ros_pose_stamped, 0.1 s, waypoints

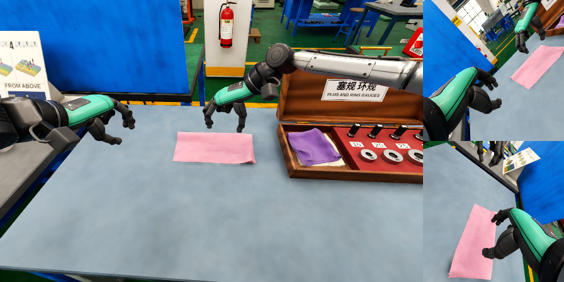R 563 2 103, 0 6 -100, 18 98 6, 70, tips 15 4 124, 24 89 125, 6 89 125, -10 40 66, -21 39 59. L 466 244 153, 33 -10 -94, -89 31 -34, 29, tips 15 -25 124, 24 -69 125, 6 -69 125, -10 -41 66, -22 -40 59. Base. Head 4 36. Camera 149 6 443, 72 6 -70, 7 -100 -1
right_pose: {position: {x: 0.5632, y: 0.0015, z: 0.1031}, orientation: {x: -0.090, y: -0.996, z: -0.029, w: 0.002}}
right_gripper: {position: 0.0699}
right_thumb: {thumb_x: 0.0149, thumb_y: 0.0041, thumb_z: 0.1243}
right_index: {index_x: 0.0235, index_y: 0.0890, index_z: 0.1254}
right_middle: {middle_x: 0.0062, middle_y: 0.0890, middle_z: 0.1251}
right_ring: {ring_x: -0.0099, ring_y: 0.0401, ring_z: 0.0659}
right_little: {little_x: -0.0215, little_y: 0.0386, little_z: 0.0593}
left_pose: {position: {x: 0.4657, y: 0.2440, z: 0.1528}, orientation: {x: -0.569, y: 0.804, z: -0.139, w: 0.105}}
left_gripper: {position: 0.0289}
left_thumb: {thumb_x: 0.0153, thumb_y: -0.0248, thumb_z: 0.1243}
left_index: {index_x: 0.0240, index_y: -0.0687, index_z: 0.1250}
left_middle: {middle_x: 0.0061, middle_y: -0.0686, middle_z: 0.1255}
left_ring: {ring_x: -0.0101, ring_y: -0.0407, ring_z: 0.0660}
left_little: {little_x: -0.0219, little_y: -0.0396, little_z: 0.0592}
base: {forward: 0.0000, left: 0.0000, turn_left: 0.000}
head: {pan: 0.071, tilt: 0.627}

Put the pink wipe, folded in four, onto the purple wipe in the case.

right_pose: {position: {x: 0.5693, y: 0.0042, z: 0.0898}, orientation: {x: -0.106, y: -0.994, z: -0.033, w: -0.001}}
right_gripper: {position: 0.0694}
right_index: {index_x: 0.0235, index_y: 0.0892, index_z: 0.1254}
right_ring: {ring_x: -0.0102, ring_y: 0.0403, ring_z: 0.0651}
right_little: {little_x: -0.0213, little_y: 0.0386, little_z: 0.0594}
left_pose: {position: {x: 0.4655, y: 0.2447, z: 0.1523}, orientation: {x: -0.570, y: 0.802, z: -0.142, w: 0.105}}
left_gripper: {position: 0.0297}
left_thumb: {thumb_x: 0.0152, thumb_y: -0.0245, thumb_z: 0.1246}
left_ring: {ring_x: -0.0101, ring_y: -0.0407, ring_z: 0.0661}
left_little: {little_x: -0.0214, little_y: -0.0397, little_z: 0.0587}
base: {forward: 0.0002, left: -0.0002, turn_left: 0.000}
head: {pan: 0.066, tilt: 0.623}
